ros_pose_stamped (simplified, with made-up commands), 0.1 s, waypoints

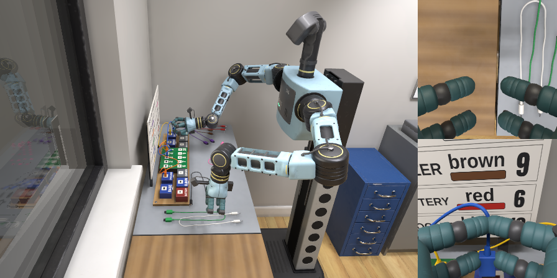R 617 -257 137, 99 4 -14, 4 -100 -4, 0, tips 19 -4 109, 19 5 109, -19 12 108, -19 -13 108. L 439 379 137, 12 0 -99, 0 -100 0, 20, tips 19 18 109, 19 -18 109, -19 -18 109, -19 18 109. Base. Camera 524 1174 854, -7 -87 -48, -100 6 4
right_pose: {position: {x: 0.6168, y: -0.2566, z: 0.1365}, orientation: {x: -0.754, y: 0.000, z: -0.656, w: 0.030}}
right_gripper: {position: 0.0000}
right_thumb: {thumb_x: 0.0186, thumb_y: -0.0040, thumb_z: 0.1087}
right_index: {index_x: 0.0186, index_y: 0.0055, index_z: 0.1095}
right_middle: {middle_x: -0.0186, middle_y: 0.0125, middle_z: 0.1080}
right_ring: {ring_x: -0.0186, ring_y: -0.0128, ring_z: 0.1077}
left_pose: {position: {x: 0.4387, y: 0.3787, z: 0.1369}, orientation: {x: -0.998, y: -0.001, z: -0.060, w: 0.002}}
left_gripper: {position: 0.0201}
left_thumb: {thumb_x: 0.0186, thumb_y: 0.0183, thumb_z: 0.1095}
left_index: {index_x: 0.0186, index_y: -0.0180, index_z: 0.1090}
left_middle: {middle_x: -0.0186, middle_y: -0.0180, middle_z: 0.1091}
left_ring: {ring_x: -0.0186, ring_y: 0.0178, ring_z: 0.1092}
base: {forward: 0.0000, left: 0.0000, turn_left: 0.000}

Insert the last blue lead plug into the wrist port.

right_pose: {position: {x: 0.6404, y: -0.2640, z: 0.0945}, orientation: {x: -0.722, y: -0.002, z: -0.692, w: 0.001}}
right_thumb: {thumb_x: 0.0186, thumb_y: 0.0094, thumb_z: 0.0965}
right_index: {index_x: 0.0186, index_y: -0.0135, index_z: 0.0905}
right_middle: {middle_x: -0.0186, middle_y: -0.0057, middle_z: 0.0918}
right_ring: {ring_x: -0.0186, ring_y: 0.0052, ring_z: 0.0918}
left_pose: {position: {x: 0.4380, y: 0.3794, z: 0.1366}, orientation: {x: -0.998, y: -0.004, z: -0.061, w: 0.003}}
left_gripper: {position: 0.0193}
left_index: {index_x: 0.0186, index_y: -0.0182, index_z: 0.1091}
left_middle: {middle_x: -0.0186, middle_y: -0.0182, middle_z: 0.1093}
left_ring: {ring_x: -0.0186, ring_y: 0.0181, ring_z: 0.1094}
base: {forward: -0.0001, left: 0.0000, turn_left: 0.000}
